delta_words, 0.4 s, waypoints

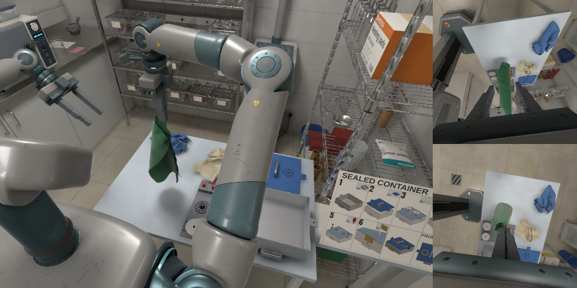R -167 482 657, 0 100 0, 25 0 97, 2. L -442 539 730, 68 71 -18, 25 0 97, 60. Base. Camera 912, 1 68 74, 100 -2 0

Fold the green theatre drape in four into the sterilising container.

R right 0 open 1 L right 0 B500500500
